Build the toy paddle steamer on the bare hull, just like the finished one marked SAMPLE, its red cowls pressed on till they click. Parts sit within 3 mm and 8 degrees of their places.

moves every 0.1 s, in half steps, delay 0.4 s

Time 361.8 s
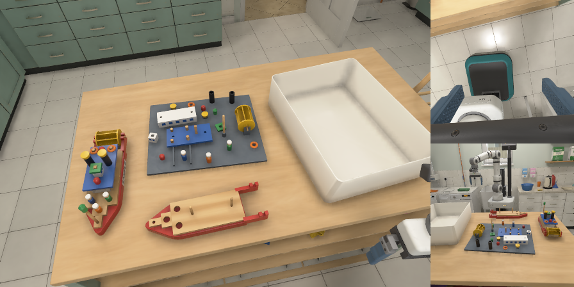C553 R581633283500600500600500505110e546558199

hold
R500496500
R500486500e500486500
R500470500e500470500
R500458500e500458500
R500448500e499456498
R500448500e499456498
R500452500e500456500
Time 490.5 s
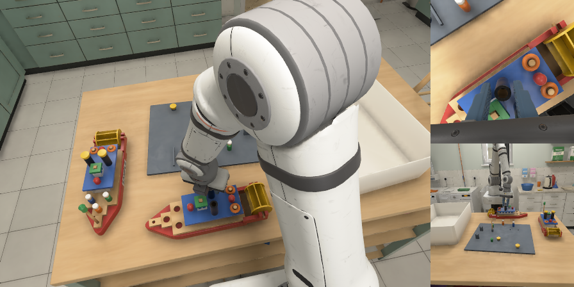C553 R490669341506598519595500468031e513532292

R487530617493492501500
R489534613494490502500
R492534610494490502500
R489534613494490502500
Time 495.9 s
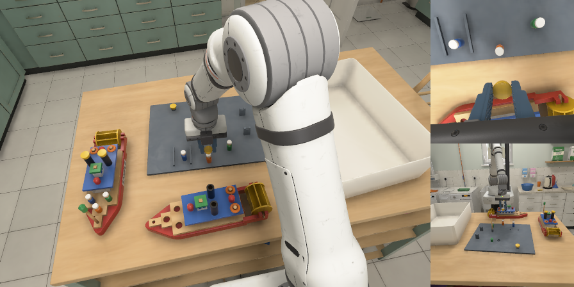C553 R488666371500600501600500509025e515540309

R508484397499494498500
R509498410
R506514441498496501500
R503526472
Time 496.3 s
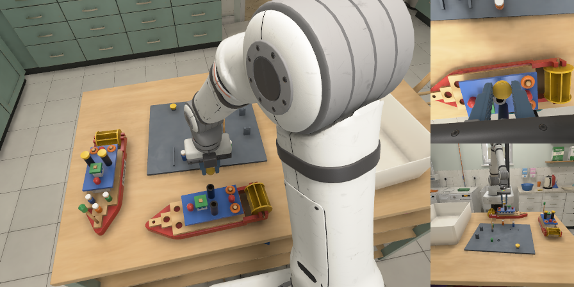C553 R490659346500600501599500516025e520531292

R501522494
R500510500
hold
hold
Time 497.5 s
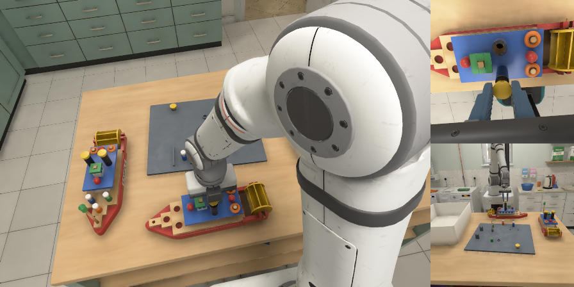C553 R492662327500600500598500520025e522528283

R500508500
R500506500
hold
hold
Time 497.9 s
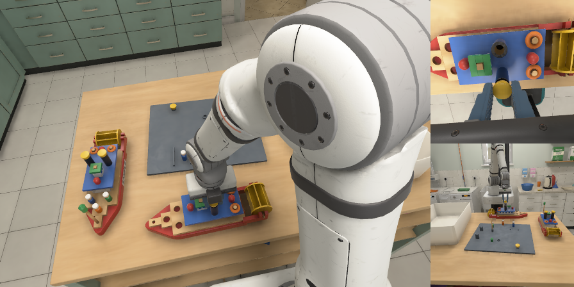C553 R492665327500600500598500520025e521528285

hold
R502498499500500500511
hold
R500500500
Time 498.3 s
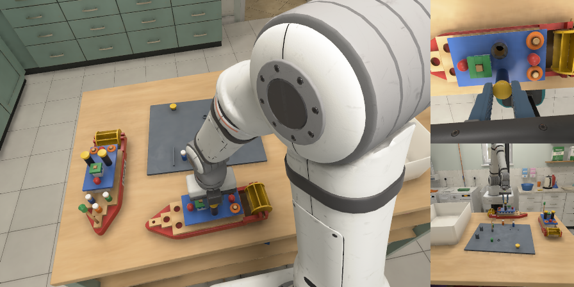C553 R492666327500600500598500520025e520529286

hold
R500496500
R500480500
R498464507500500500505
R486468537
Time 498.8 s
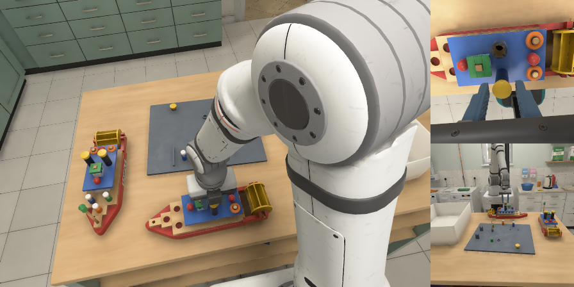C553 R492666327500600500598500520036e520529286

R473486571503498500500
R464506597506496501500
R462516604507494502500
R463520606508492501500
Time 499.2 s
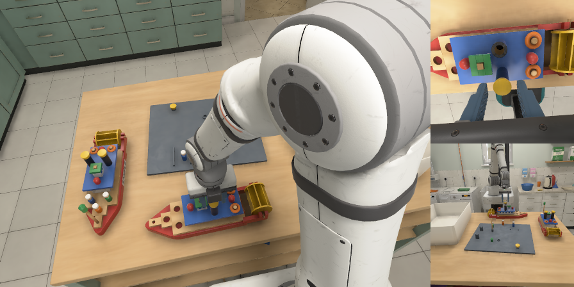C553 R492663327500600500598500520040e522528283

R461522607510492502500
R460522608510492502500
R461522607510492502500
R461522607510492502500
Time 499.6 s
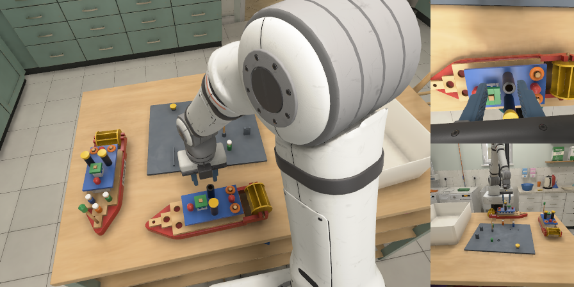C553 R485662345499600503598500522041e517532293

R461522607508492504500
R461520607508492504500
R461520607511494504500
R461522607511494504500
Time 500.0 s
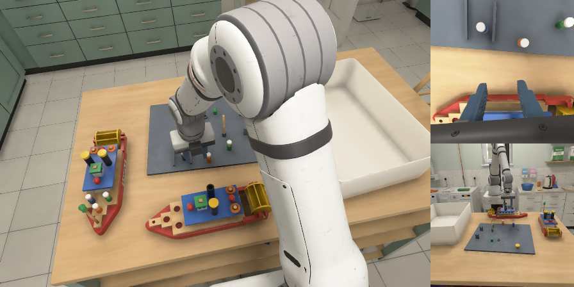C553 R478666367498600509596500528041e511540307

R460522606510492502500
R460522608508492504500
R460520608509492505500
R461520607509492505500
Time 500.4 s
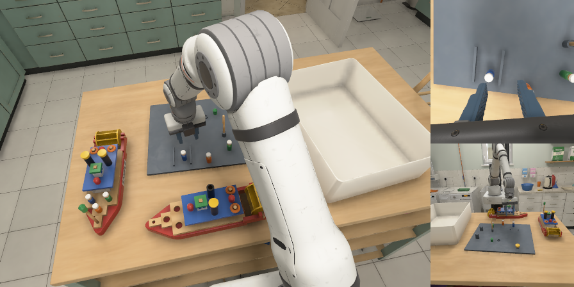C553 R470670389495599514595500532041e506551320

R460520606511492504500
R458522607511492504500
R460522606508492504500
R463520600508494504500
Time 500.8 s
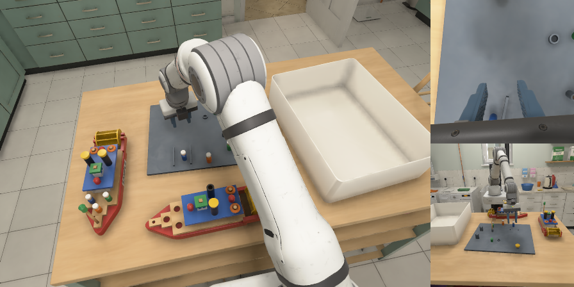C553 R462675411492598519593500537041e501565332

R467520592
R475524564504498502500
R486530537
R494520515
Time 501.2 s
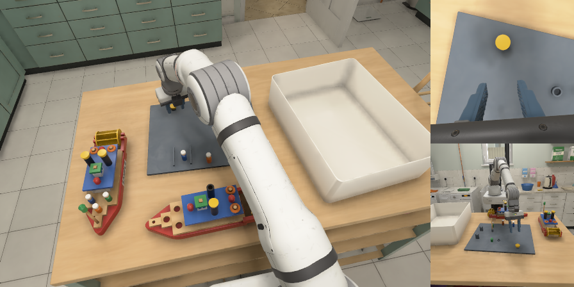C553 R454679433489596524590500543041e498584342

hold
hold
hold
R500516500
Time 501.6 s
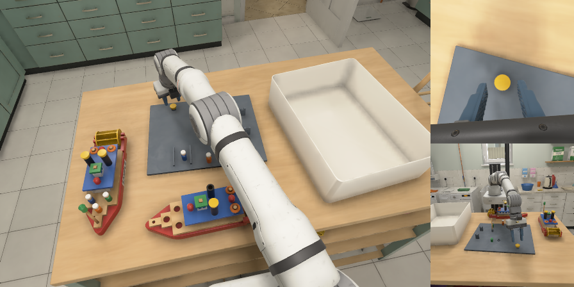C553 R449684446487596526590500544041e496608349

R497532500
R497538500
R498528501
hold
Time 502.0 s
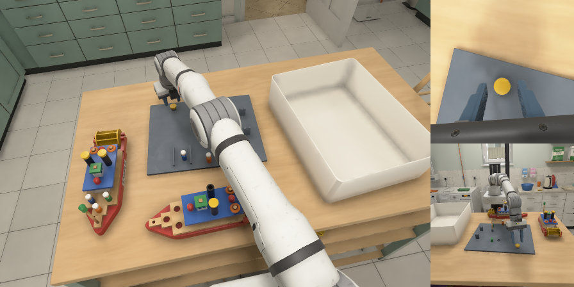C553 R449685447487596526590500544041e496610349

R502504499
hold
R500500500500500500472
hold
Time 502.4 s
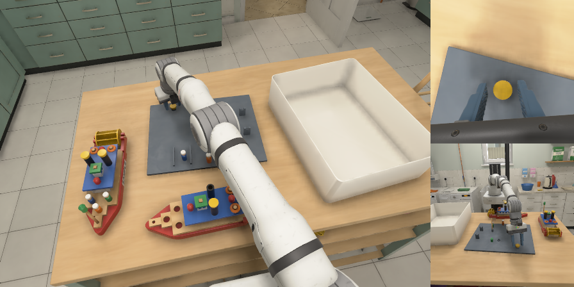C553 R449691447487596526590500544041e495615350

hold
hold
hold
hold
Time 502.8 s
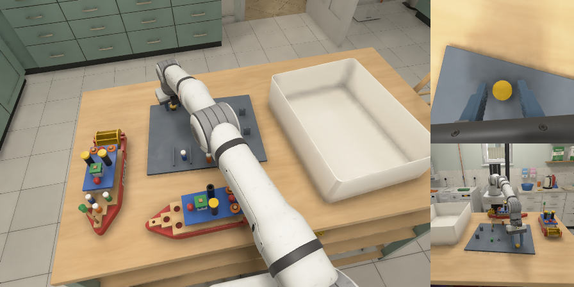C553 R449692447487596526590500544041e495615350

R502490499
R502470499
R505456488501498502500
R512452464500492500500
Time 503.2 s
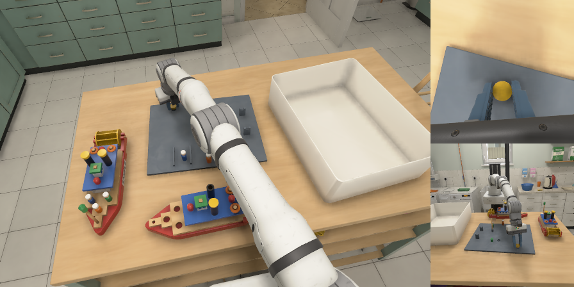C553 R449692447487596526590500544025e495616350

R523456442500488500500
R529460422500478500500
R538466404500468500500
R542470393499460498500
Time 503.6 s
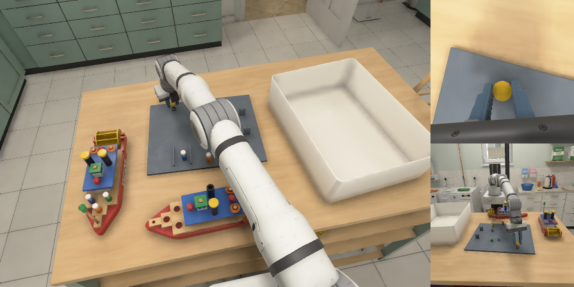C553 R449687447487595527589500545025e496609349

R542470390497458500500
R539472390497458500500
R540472392499460498500
R540470392499460498500
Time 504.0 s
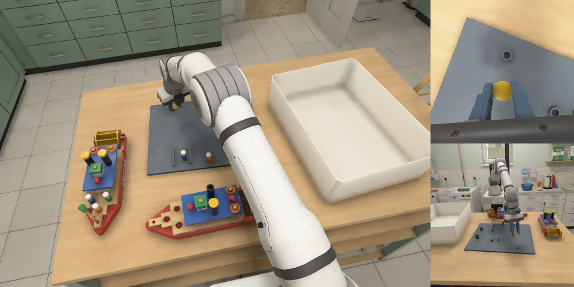C553 R455679432483595525582500558025e500582342

R540470392497458500500
R540472392497458500500
R540472392497458500500
R540470392499458498500
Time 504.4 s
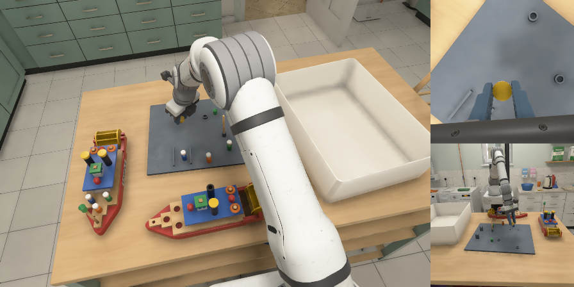C553 R463673410476595520562499579025e506561331

R540470392499458498500
R540472392497458500500
R542472393497458500500
R542470393497458500500
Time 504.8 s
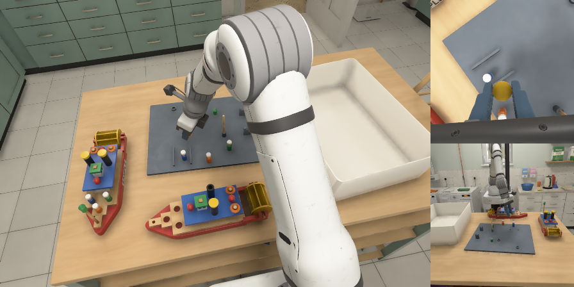C553 R471667387472595512537499593025e513547319

R542470393499458498500
R538480396499464498500
R536492403497472500500
R525512433497482500500
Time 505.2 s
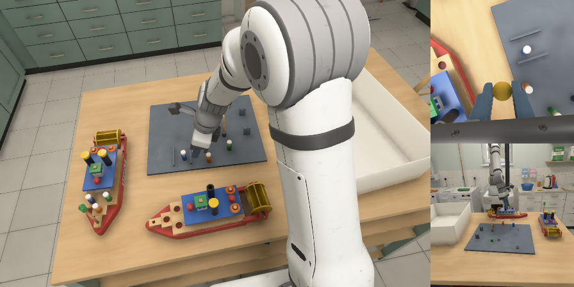C553 R479662365470595503509499600025e520537306

R515528467
R504526492
hold
hold
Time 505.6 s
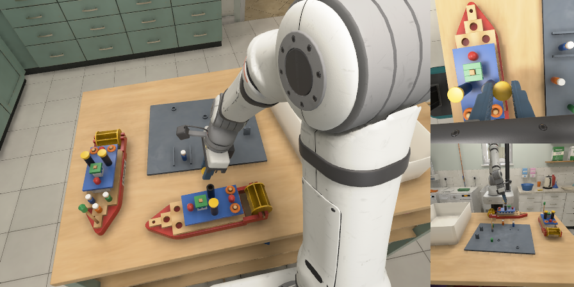C553 R486657346471596497486499599025e526530292

hold
R500502500
R500504500
R499508498
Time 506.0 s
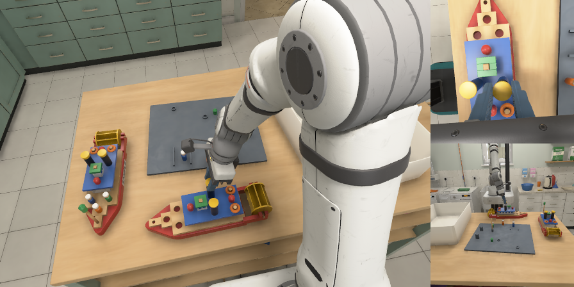C553 R489662340471596494480500598025e525530293

R497510500
R498510501
R500510500
R502510499
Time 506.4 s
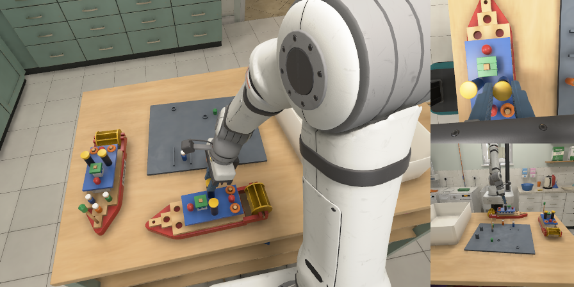C553 R489662340471596494480500598025e525530293

R500510500
R500510500
hold
hold
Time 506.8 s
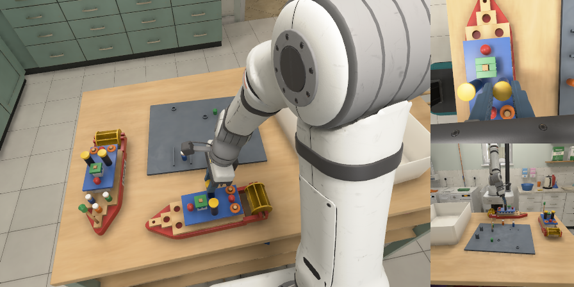C553 R489664340471596494480500598025e524531295

hold
R500500500500500500511
hold
hold
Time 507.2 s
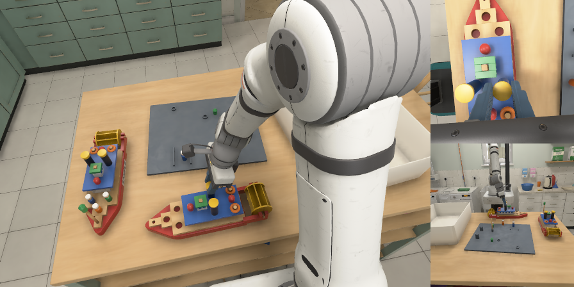C553 R489666340471596494480500598025e524532296

hold
hold
hold
R500490500
R500472500
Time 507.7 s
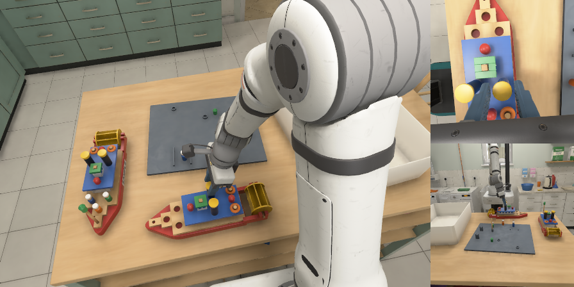C553 R489666340471596494480500598036e524532296

R503460516502504499496
R513464544502510496500
R518480568502520493500
R521502579500528490500
R520518577500534487500
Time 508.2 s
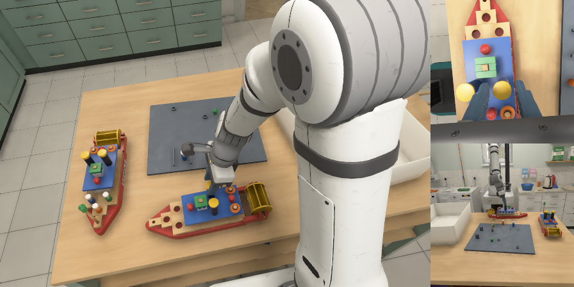C553 R489664340471596494480500598036e524531294

R520526574501536486500
R521528573501536486500
R522530570499536486500
R522532570497536487500
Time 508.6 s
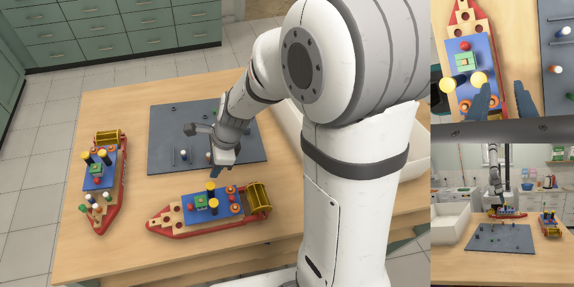C553 R492659351475597498493500600032e526531296

R520532569497534487500
R520532569497534487500
R520532569497536487500
R520534569495534488500
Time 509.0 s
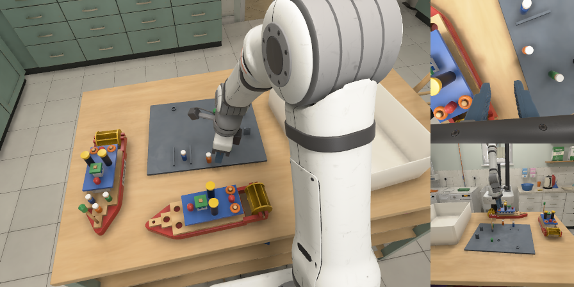C553 R496665366485599503518500598032e523537307

R519534570497528490500
R517534561496520493500
R512536539
R507530521
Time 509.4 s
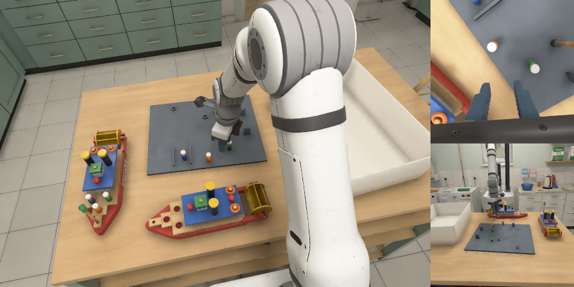C553 R501671381495600502542500591032e521545319

R502516506
hold
hold
hold
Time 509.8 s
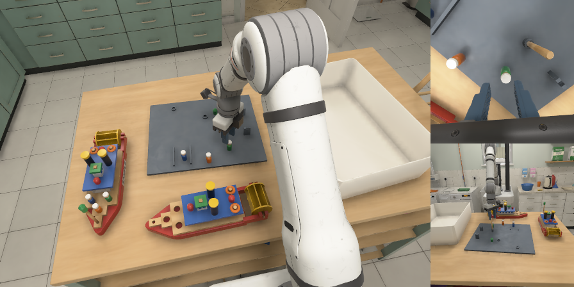C553 R504678392500600500555500583032e520554329

R500514500
R500530500
R500542500
R500544500
